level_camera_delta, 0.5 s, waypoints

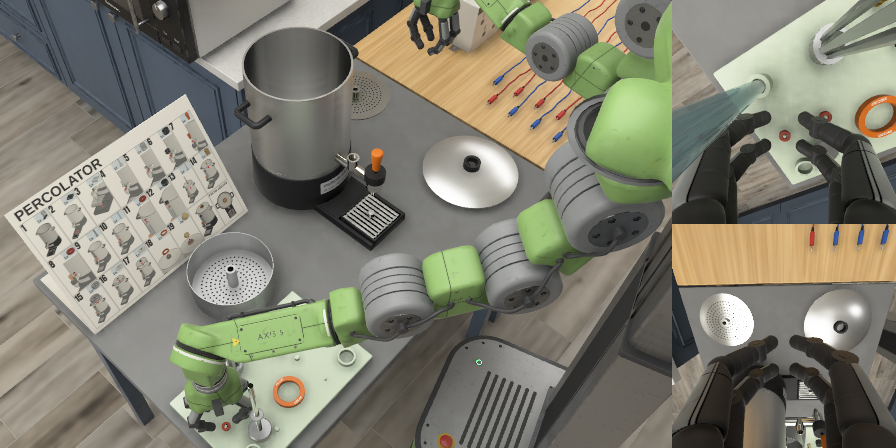R 217 986 1215, 0 100 0, 75 0 -67, 12, tips 19 -14 146, 18 14 147, -18 14 147, -18 -14 146. L -195 1207 464, 0 100 -1, 95 0 31, 29, tips 19 23 146, 18 -22 146, -18 -23 146, -18 23 146. Base. Camera 1256, 1 81 59, 100 -1 0

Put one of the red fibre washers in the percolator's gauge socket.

R500500500501500500499t500500500i500500500m500500500 L501520500500500500501i500500500m500500500r500500500 B501500500
